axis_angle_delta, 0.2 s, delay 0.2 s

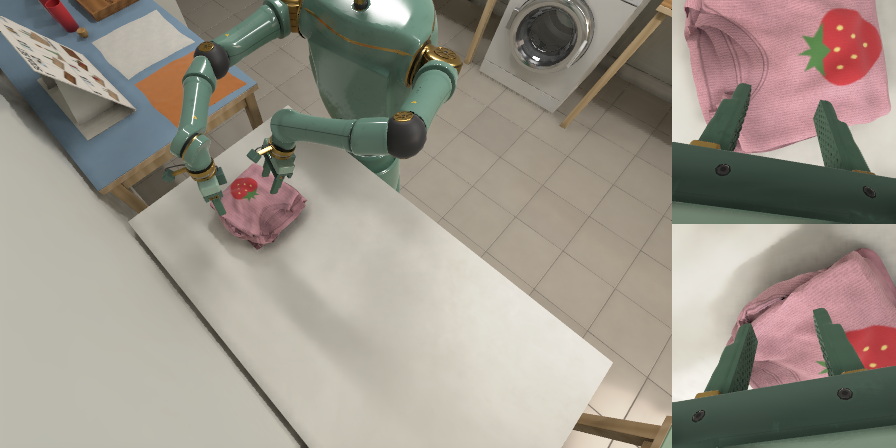R 675 -88 134, 17 14 -98, -46 -87 -20, 50. L 537 -12 142, 39 -20 -90, -47 -89 -1, 56. Base. Camera 829 454 948, -33 -26 -91, -58 81 -2

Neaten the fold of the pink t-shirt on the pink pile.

right position: 0.8 -0.1 0.0; rotation: 0.33 0.31 -0.89 15.8; gripper: 4.2
left position: 2.0 2.8 0.4; rotation: -0.16 -0.16 -0.97 15.5; gripper: 4.9
base: 0.0 0.0 0.0
